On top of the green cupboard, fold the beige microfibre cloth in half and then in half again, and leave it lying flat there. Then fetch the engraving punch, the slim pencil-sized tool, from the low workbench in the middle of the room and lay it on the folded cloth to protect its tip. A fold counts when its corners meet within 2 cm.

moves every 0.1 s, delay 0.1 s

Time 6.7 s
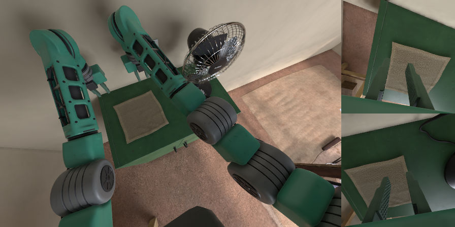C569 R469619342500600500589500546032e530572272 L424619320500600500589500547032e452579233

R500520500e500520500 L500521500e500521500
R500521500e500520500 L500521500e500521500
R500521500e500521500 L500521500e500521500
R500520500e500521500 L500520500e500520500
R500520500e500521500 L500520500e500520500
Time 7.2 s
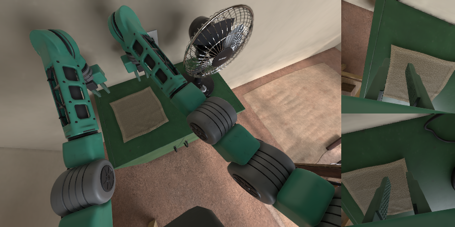C569 R469619342500600500589500546032e530572272 L424619320500600500589500547032e452579233

R500520500e500520500 L500520500e500520500
R500519500e500519500 L500518500e500519500
R500515500e500516500 L500515500e500517500
R500511500e500513500 L500511500e499514501
R500506500e500508500 L500507500e500509501
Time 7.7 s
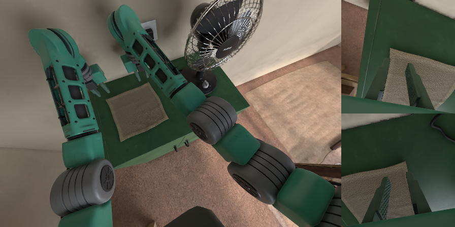C569 R469618342500600500589500546032e530572272 L424618320500600500589500547032e452579233

Le500504501
hold
hold
R500501500
R500507500 L501507500
R500515501 L501515500
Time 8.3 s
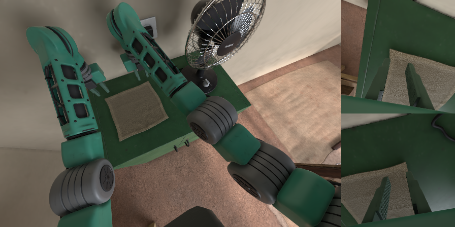C569 R469617342500600500589500546032e530572272 L424617320500600500589500547032e452579233

R500522501 L501523500
R500525501 L501525500
R500524501 L500524500
R500521500 L500520500
R500514500 L500513500
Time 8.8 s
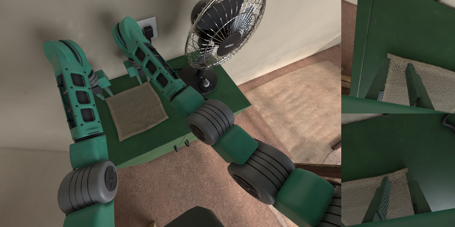C569 R469627342500600500589500546032e531577272 L425627320500600500589500547032e452584232

R499508500 L500508501
R500505500 L500505501
R500504500 L500505500
R500505500 L500505499
R500506500 L500506499
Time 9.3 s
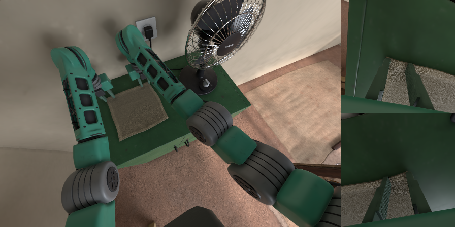C569 R469631342500600500589500546032e531579271 L425631320500600500589500547032e452586231

hold
hold
hold
R501506498500500499490 L501506499500500500490
R499506497500500499490 L502506499500500500490
R497507496499500499490 L505507500499500500490
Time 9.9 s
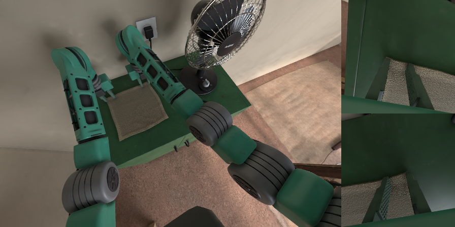C569 R468632342500600501589500546032e531579271 L425632320500600501589500546032e452586231

R495508495499500500500 L507508501499500500490
R494508494 L508507501500500500490
R495509493500500500490 L507507500500500500490
R497508494500500499490 L506508500499500500490
R500507496499500499491 L503507499499500500492
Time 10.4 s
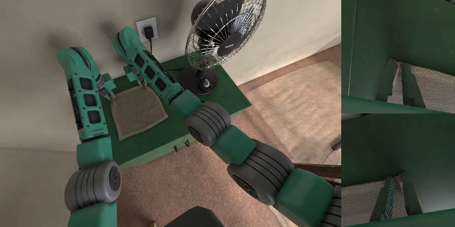C569 R466632341499600501589500546016e530579271 L427632322500600501589500546013e454586231

R501506497499500500493 L501506497499500500494
R502505498500500500495 L501506497499500499494
L501506497499500499494
hold
L502505498500500500500
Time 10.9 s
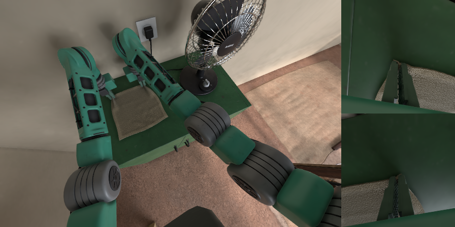C569 R465633341500600501589500546004e529579271 L428633322500600500589500546004e454586232

hold
hold
R503498494501500501500 L503498495502500501490
R504491491505500503500 L505491491505500503500
R507484485509499505500e515535478 L508483485509499506500
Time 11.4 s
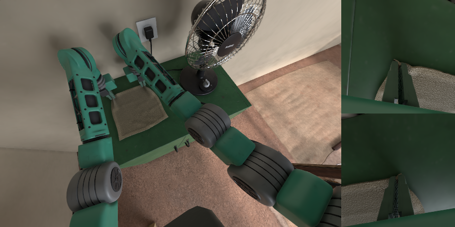C569 R466632340498600502589500546004e530580270 L428632321499600503589500546004e454587231

R509478482513499507490e519541471 L510478482512499508500
R512475479515499508500e523543465 L512475478515499509500
R515476475516499509500 L514476473516499509500
R517481471516499509500 L516481469516499509500
R517484469517499509500 L518484467516499509500
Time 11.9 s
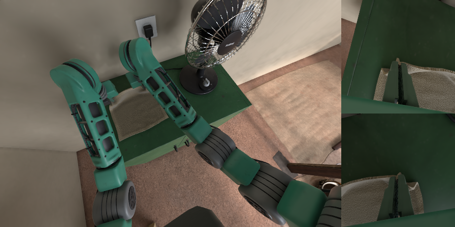C569 R471620330484595526588501548004e540599255 L434619310485595527588501548004e461605216

R518491468516499508500 L519491465516499509500
R518496468516499508500 L519496465516499509500
R518503468515499508500 L519503465515499509500
R518509468515499508500 L518508466514499509500
R516513472513499507500 L516513470513499507500
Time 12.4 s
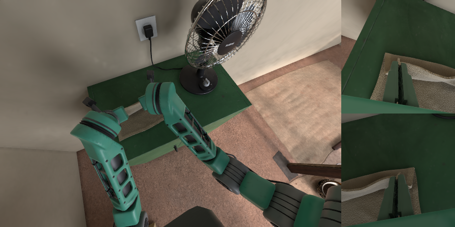C569 R481617314471581551587500550003e558617234 L443617292470581551587501549004e470623190

R514514476511499506500 L514515474511499506500
R510513482506500504500 L511514481
R507511488 L507511487
R502507495 L503506495501500500500
hold
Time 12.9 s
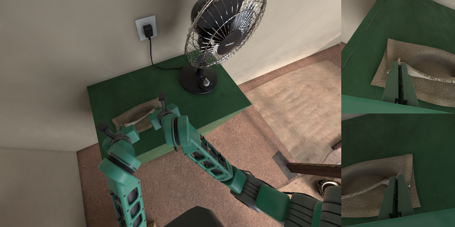C569 R486623303465571561587500550003e576624219 L449623282465572560587500550004e474630165

hold
hold
R502500501500499500528 L499500499500500500536
R503500501 L497500498
R505500502500500500500 L495500497
R507499502 L494500494
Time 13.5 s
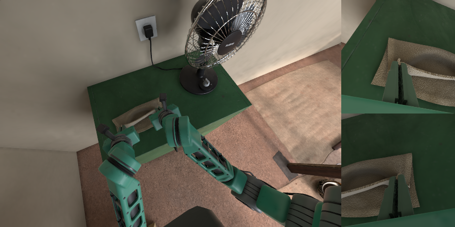C569 R487623304464571560586500551003e577625218 L449623281465571561587500550007e474630163

R512494497 L496494488
R517489489 L500489482
R524486485500499499500 L504484481499506501500
R528486485499498497500 L505483484498512501500
R529488489498498496500 L503484491498516501500
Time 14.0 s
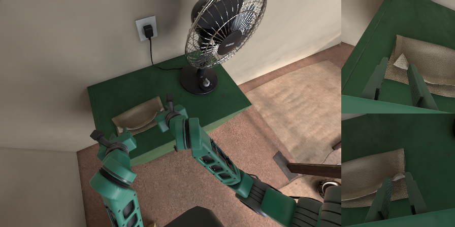C569 R494620300465572560586500551031e581624215 L448620275466571562588500547040e474630159

R528491494497498496500 L501489497498517500500
R527496498497498496500 L499493502498519500500
R526499500497498496500 L498496504498519500500
R524501502497498496500 L497498505498519500500
R524500502497498496500 L496498505498519501500
